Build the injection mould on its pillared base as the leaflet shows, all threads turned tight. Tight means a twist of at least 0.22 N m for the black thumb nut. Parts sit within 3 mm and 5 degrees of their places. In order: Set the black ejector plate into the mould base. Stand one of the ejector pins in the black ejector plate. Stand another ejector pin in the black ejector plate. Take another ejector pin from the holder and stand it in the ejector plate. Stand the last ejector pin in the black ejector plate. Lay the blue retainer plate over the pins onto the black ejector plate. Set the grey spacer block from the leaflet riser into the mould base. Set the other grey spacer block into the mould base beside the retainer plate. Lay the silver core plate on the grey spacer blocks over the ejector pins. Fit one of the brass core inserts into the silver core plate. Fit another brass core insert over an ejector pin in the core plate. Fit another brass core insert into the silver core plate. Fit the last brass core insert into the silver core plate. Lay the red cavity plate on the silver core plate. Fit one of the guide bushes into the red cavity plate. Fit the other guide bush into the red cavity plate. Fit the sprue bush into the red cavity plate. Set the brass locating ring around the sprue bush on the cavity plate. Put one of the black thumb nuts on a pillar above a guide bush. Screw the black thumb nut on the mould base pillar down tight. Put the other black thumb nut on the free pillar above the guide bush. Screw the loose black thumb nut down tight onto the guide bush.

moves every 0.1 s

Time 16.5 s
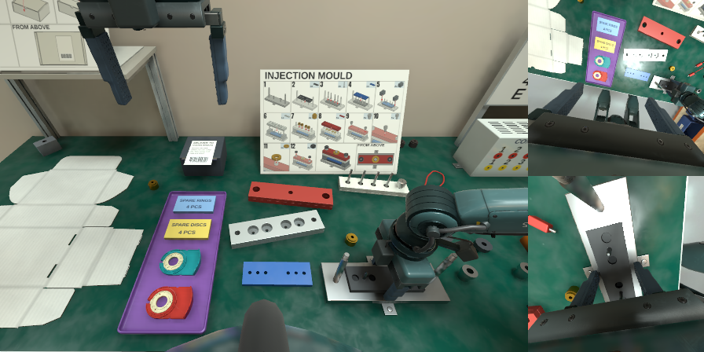C543 R559624308500600500499500400062e620537278 L472535322501600499600499500110e407492287 E500543

R502470513500503500500
R503465527500504500462
R505470542500505500500e493484509
R506478552500506500500
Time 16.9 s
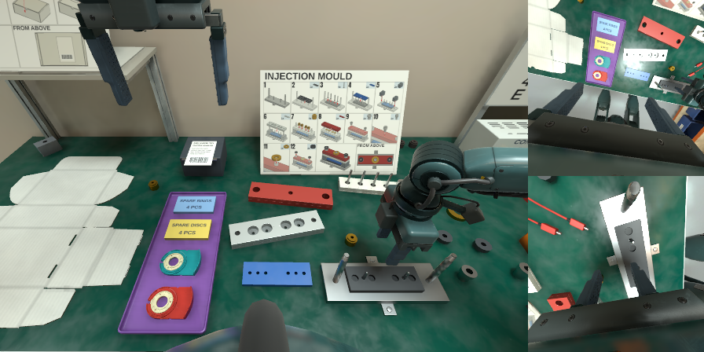C543 R561613318500600500494500400051e620532279 L472535322501600500600499500110e407492287 E500543

R507486558500506499500
R507491559500507500500
R507493561500507500500
R508495561500507500500
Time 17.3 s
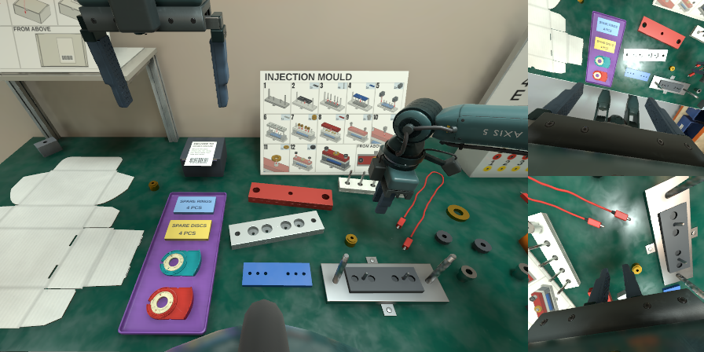C543 R564609343500600500484499401024e611531289 L472535322501600500600499500110e407493287 E500543

R507497561501506500500e468502528
R507498559501506500500
R507499556501504499500
R507502551501503499500
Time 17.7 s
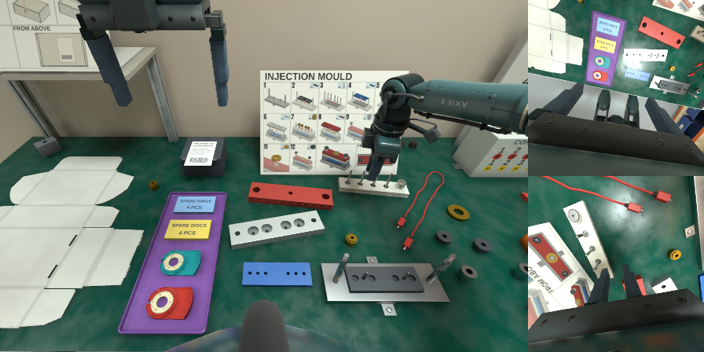C543 R567607370500600499476499403024e597534301 L472535322501600500600499500110e407493287 E500543

R505507539
R503510525
R502509513
hold
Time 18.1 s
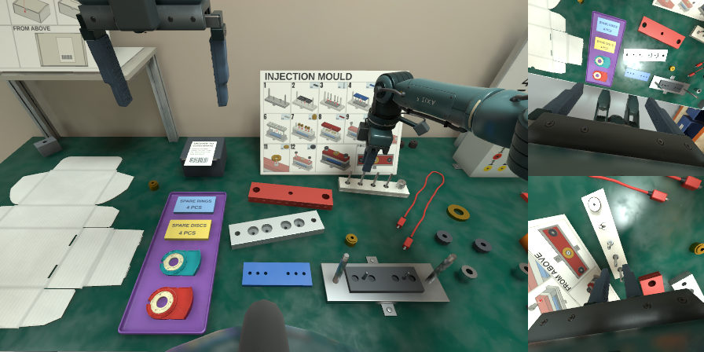C543 R568611379500600500475500403024e584540307 L472535322501600500600499500110e407493287 E500543

R501501501
hold
R501500500500500500500
hold
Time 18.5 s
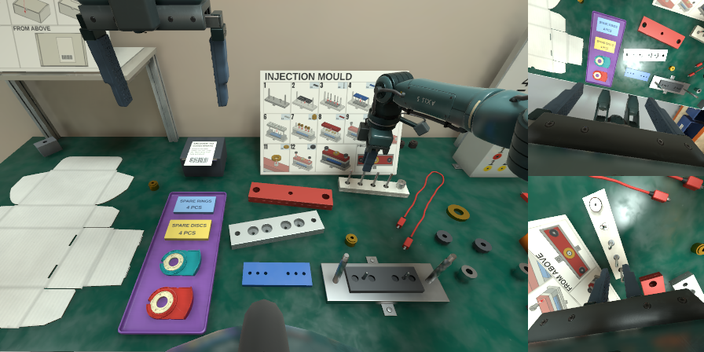C543 R568611379500600500475500403024e584540307 L472535322501600499600499500110e407493287 E500543

hold
R500507499
R501513498
R502516499
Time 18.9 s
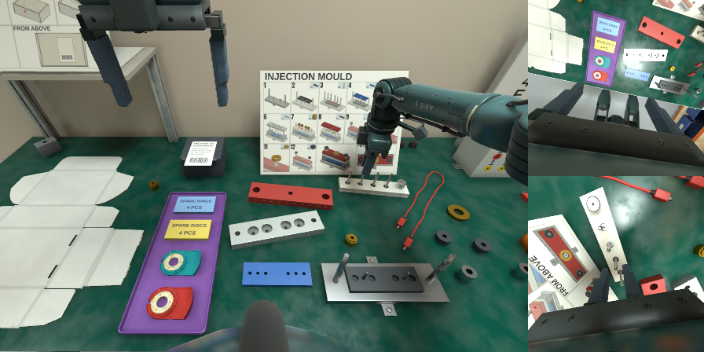C543 R569614379500600500475500403024e584541307 L472535322501600499600499500110e407493287 E500543

R501515500
R500515500
R500513500
R500507500
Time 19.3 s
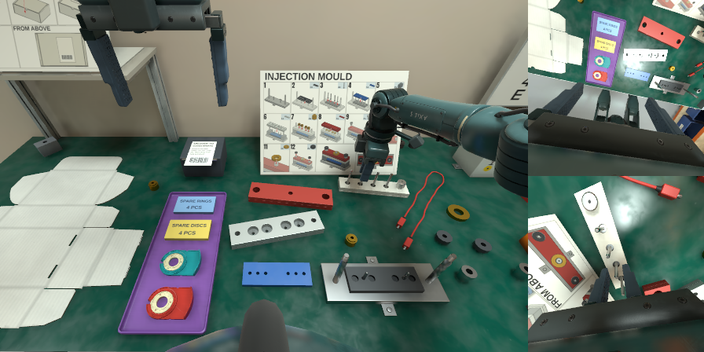C543 R569619379500600500475500403024e583545307 L472535322501600499600499500110e407493287 E500543

hold
hold
hold
R500500500500500500476
hold
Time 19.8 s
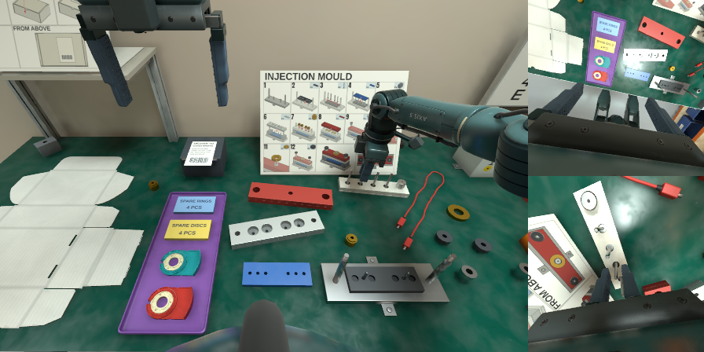C543 R569620379500600500475500403016e583545307 L472535322501600499600499500110e407493287 E500543

hold
hold
hold
hold
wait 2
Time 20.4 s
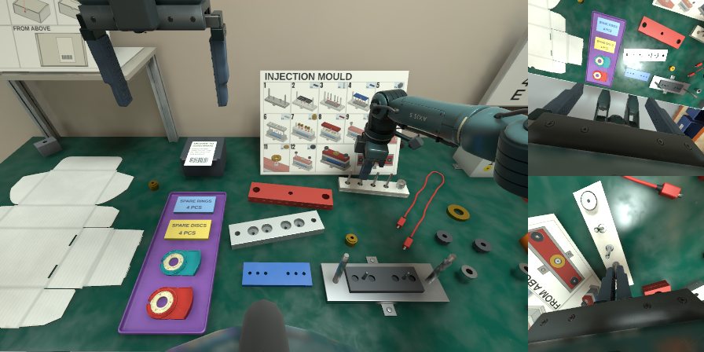C543 R569620379500600500475500403005e583545307 L472535322501600499600499500110e407493287 E500543

R500490500
R500478499
R497467490
R493463478
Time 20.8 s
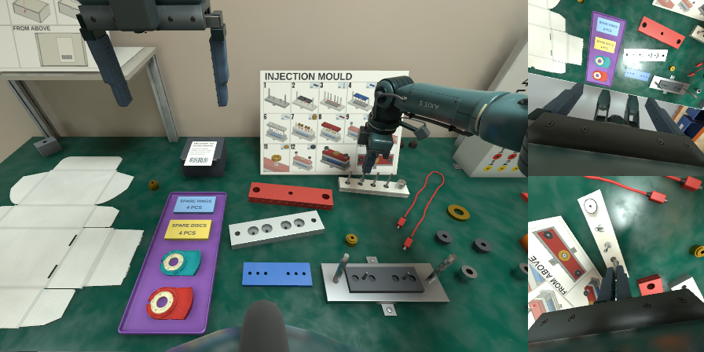C543 R568612377500600500475500403005e586540306 L472535322501600499600499500110e407493287 E500543

R488469463
R484478452499501500500
R481488443e533478476
R480494439
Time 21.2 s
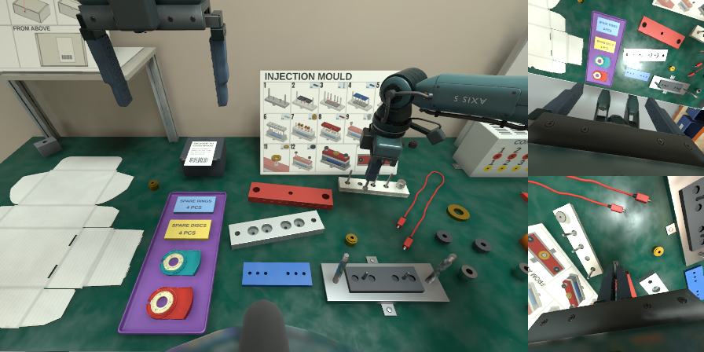C543 R561601356500600501474501403005e601529297 L472535322501600499600499500110e407493287 E500543

R479498437
R479500437
R479501437499501501500
R479503437
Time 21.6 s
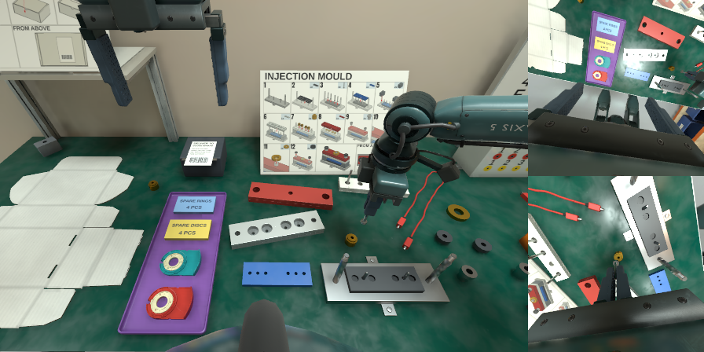C543 R552601330500600501474501404005e611526288 L472535322501600499600499500110e407493287 E500543

R480506440e509497490
R481510444
R485514458
R491516474500500500500
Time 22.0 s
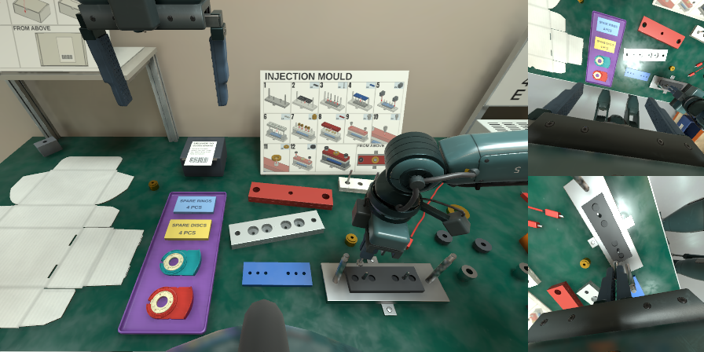C543 R546605311500600500474500404005e613526286 L472535322501600499600499500110e407493287 E500543

R496512488
hold
R500501499
hold
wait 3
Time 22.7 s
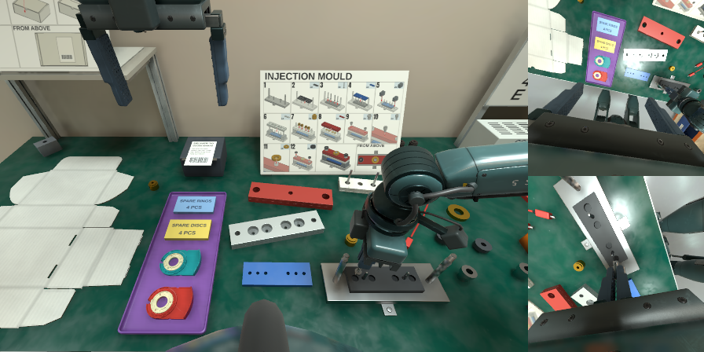C543 R545608308500600500474500404005e613527286 L472535322501600499600499500110e407493287 E500543

R498505500
R496510500
R497513500
R500512500
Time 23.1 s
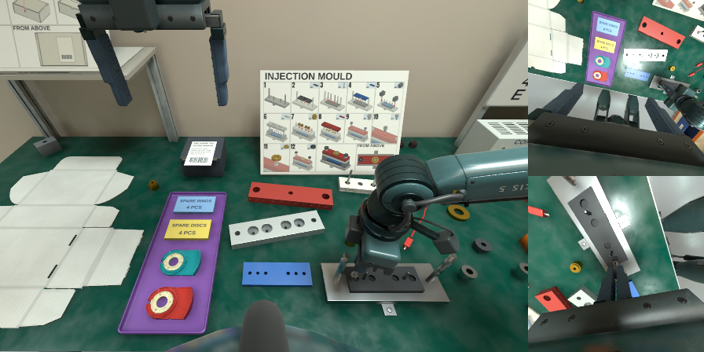C543 R544612308500600500474500404005e612529288 L472535322501600499600499500110e407493287 E500543

R502510499
R502508500500500500500
R501507500
R500509500
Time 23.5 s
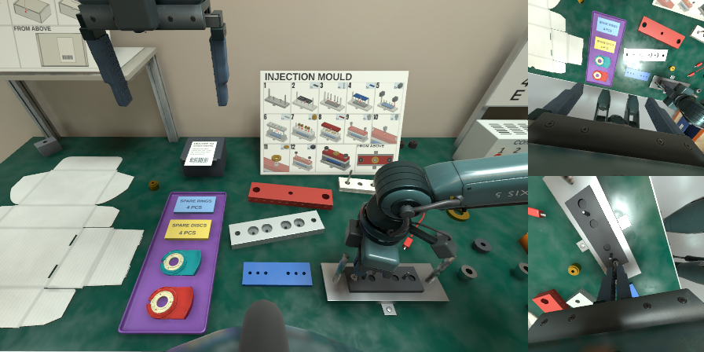C543 R544614308499600500474500404006e612531288 L472535322501600500600499500110e407493287 E500543

R500509500
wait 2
R501504500
R501502500
R501502501
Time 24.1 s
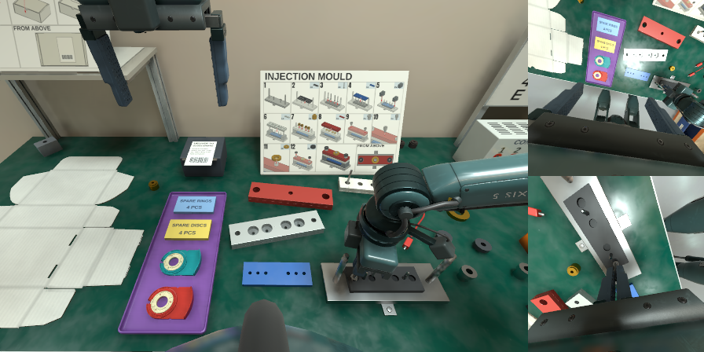C543 R544615308499600500474500404005e612531289 L472535322501600500600499500110e407493287 E500543

hold
R500502501
R499502500
hold
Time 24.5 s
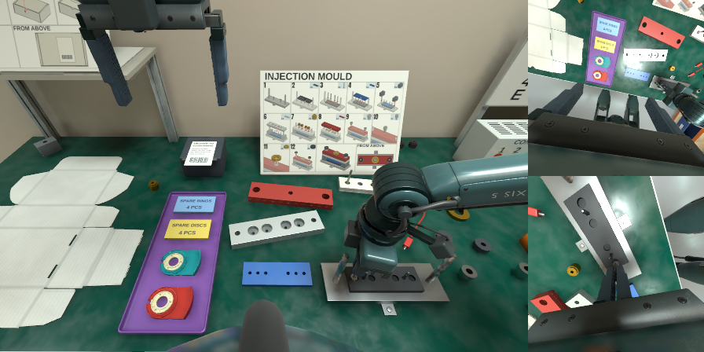C543 R544615308500600500474500404005e611531289 L472535322501600500600499500110e407493287 E500543

R499502499
R500502498
R501502498
R502502498
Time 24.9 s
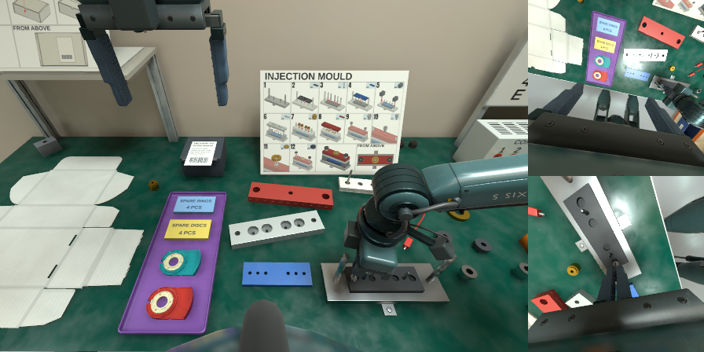C543 R544615308499600501474501404005e612531288 L472535322501600499600499500110e407493287 E500543

R503502499
R503502500
R502502501
R501502502
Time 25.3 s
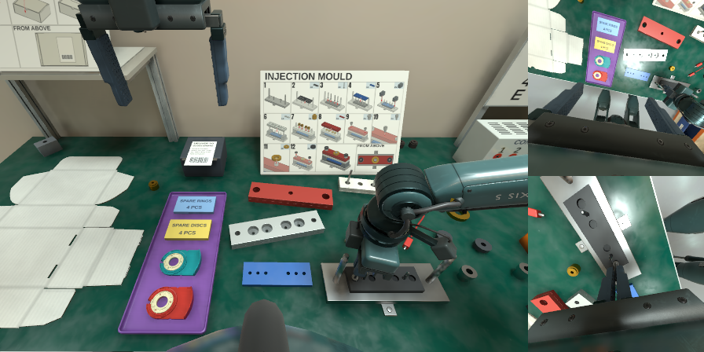C543 R544615308499600500474500404005e612531288 L472535322501600500600499500110e407493287 E500543

R500502502
R499502502
hold
R499502500
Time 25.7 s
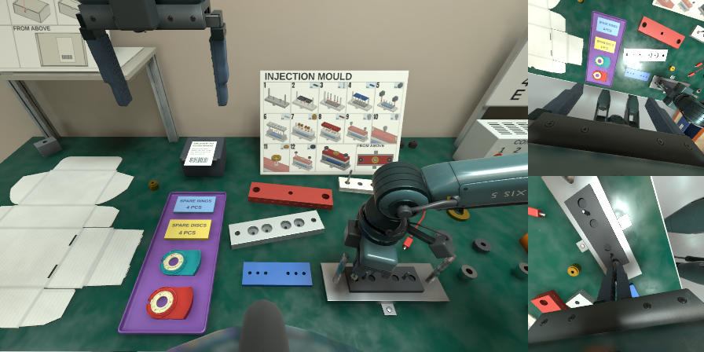C543 R544615308500600500474500404005e611531289 L472535322501600500600499500110e407493287 E500543

R500503499
R500504499
R500505499
R500506499
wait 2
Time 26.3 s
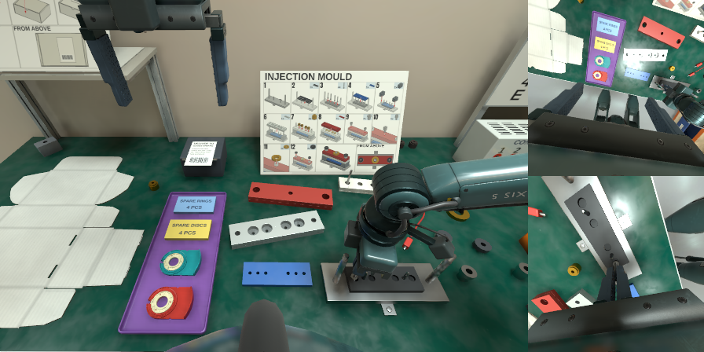C543 R544615308500600501474501404005e612531289 L472535322501600500600499500110e407493287 E500543

R501504499e498499501
R501502499
R500502501
R500502502
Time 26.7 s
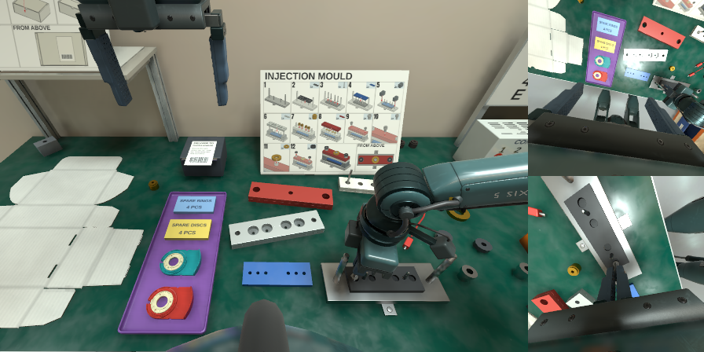C543 R544614308500600500474500404005e611530289 L472535322501600499600499500110e407493287 E500543

R499502501
R498502500
R498502498
R499502497
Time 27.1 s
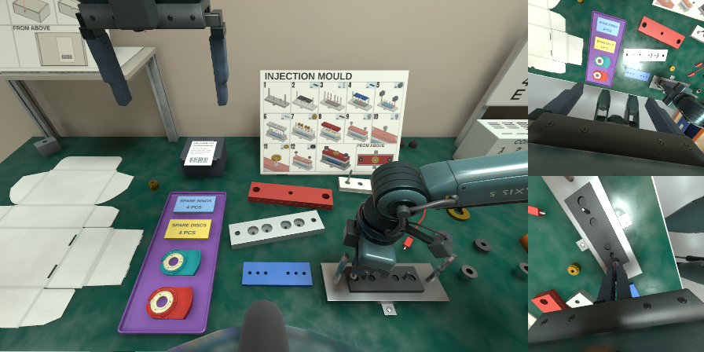C543 R544615308500600500474500404005e611530289 L472535322501600500600499500110e407493287 E500543

R501502496
R503502496
R504502498
R504502500
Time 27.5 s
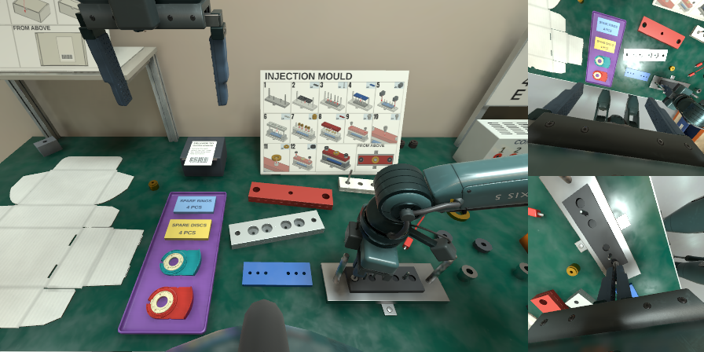C543 R544615307499600501474500404005e612530288 L472535322501600500600499500110e407493287 E500543

R503502501
R502502502
R501502503
R500502503
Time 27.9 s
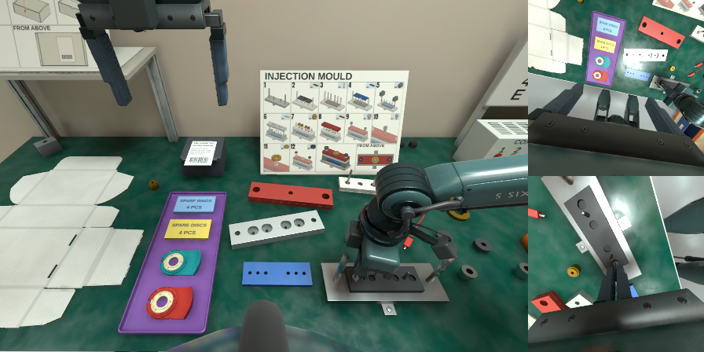C543 R545615308499600500474500404005e612531288 L472535322501600500600499500110e407493287 E500543

R498501502
R497500501
R498500500
R499500498
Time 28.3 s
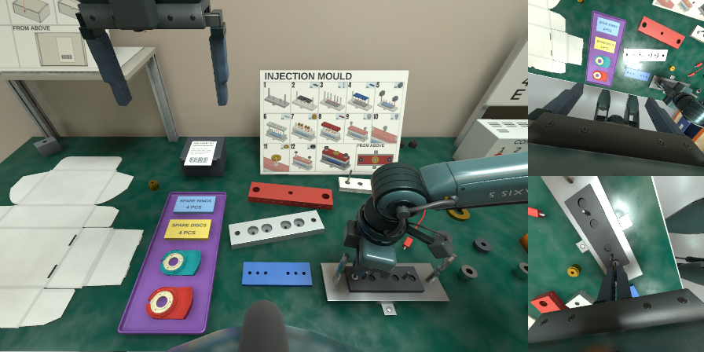C543 R544615308500600500474500404005e611531289 L472535322501600499600499500110e407493287 E500543

R500502498
R500503499
hold
hold
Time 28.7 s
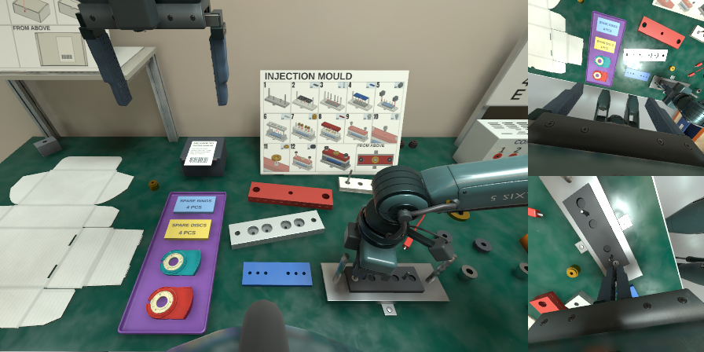C543 R544616308500600500474500404005e611531289 L472535322501600499600499500110e407493287 E500543

hold
R500500500500500500513
hold
hold
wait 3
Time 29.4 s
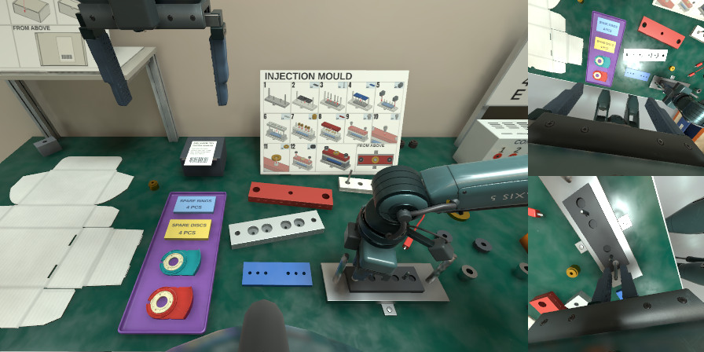C543 R544616308500600500474500404018e611531289 L472535322501600499600499500110e407493287 E500543

hold
hold
R500495500
R500485500
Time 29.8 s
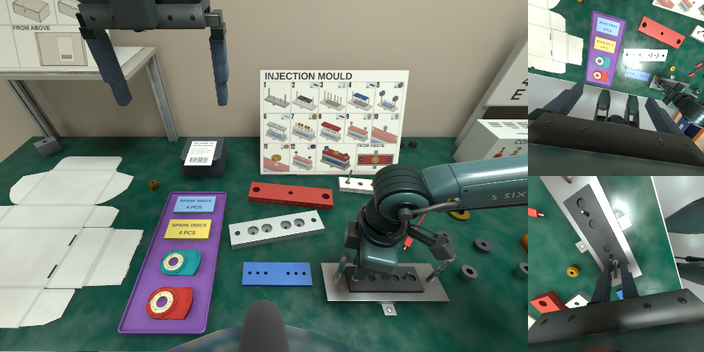C543 R544614308500600500474500404018e611531289 L472535322501600499600499500110e407493287 E500543

R500475503500501501500
R501470510
R505474525500503503500e504488493
R510483544501505504500e501493497
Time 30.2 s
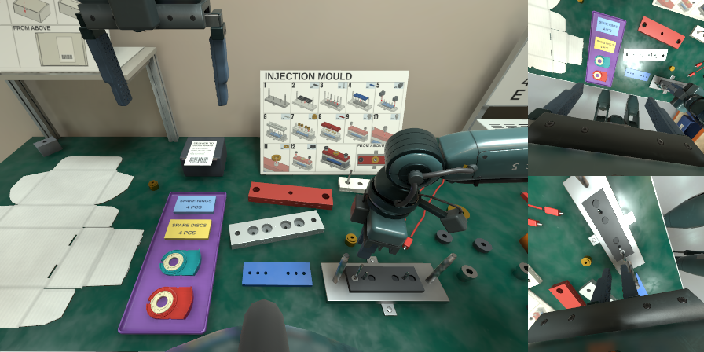C543 R546603315497600501470500404018e613526286 L472535322501600500600499500110e407493287 E500543

R513493557502506505506e498500502
R513501561502506506500
R513506562502506506500
R514508562503506506500
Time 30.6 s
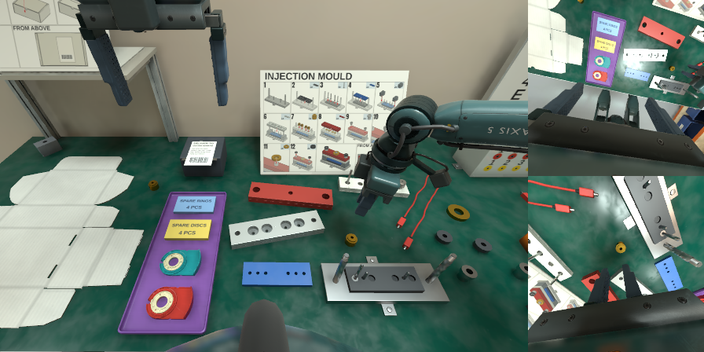C543 R551604340489599504462499407024e611528288 L472535322501600500600499500110e407493287 E500543

R514509562503506505500
R514510563503507505500
R513510562504506505500
R513509559504506505500
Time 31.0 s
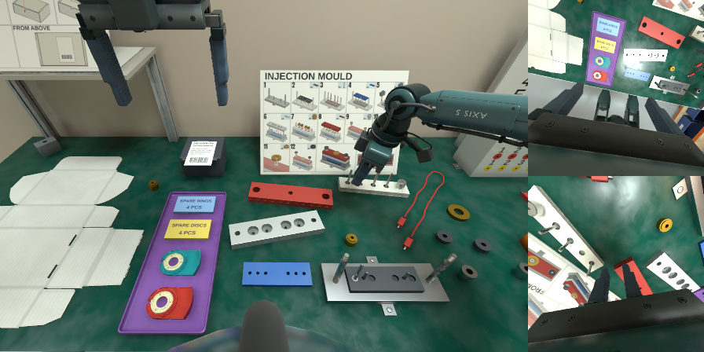C543 R557607363483598508455499411024e604535296 L472535322501600500600499500110e407493287 E500543

R511508550503505504500
R508506537502503502500
R504504523502501501500
hold
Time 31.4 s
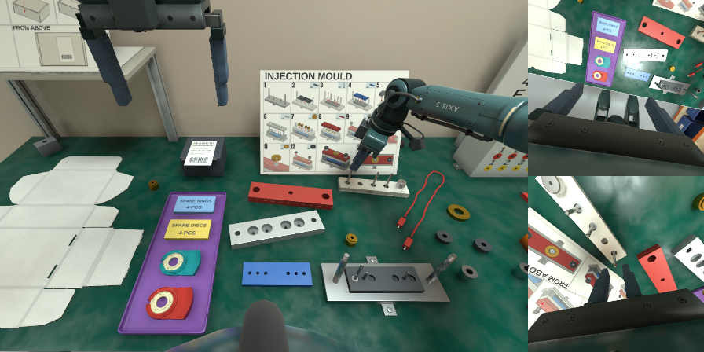C543 R560609379479597511451499413024e594540302 L472535322501600500600499500110e407492287 E500543

R500501502
hold
hold
hold
R500506501
